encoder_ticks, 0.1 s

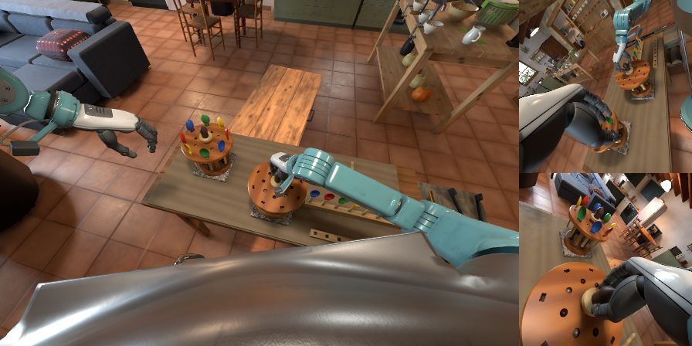R joints 23 33 -52 121 13 -77 43, 386 -111 251, 0 -1 -100, 95 30 0, 30, tips 15 24 124, 21 68 125, 4 69 125. L joints 44 60 -34 112 91 -76 -28, 407 249 425, 0 0 -100, -39 92 0, 28, tips 15 -25 125, 22 -68 126, 4 -68 125. Torso joints 519. Base. Camera 86 -9 781, 52 -7 -85, -13 -99 0
2304,2426,1457,3420,2196,1172,2537,30,15,24,124,21,68,125,4,69,125,2545,2734,1662,3326,3088,1181,1730,28,15,-25,125,22,-68,126,4,-68,125,519,0,0,2048

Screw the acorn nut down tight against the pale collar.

2391,2518,1414,3371,2476,1360,2227,33,15,22,125,21,70,125,4,71,125,2546,2734,1662,3326,3089,1180,1731,28,15,-24,125,21,-68,126,4,-68,125,519,0,0,2048
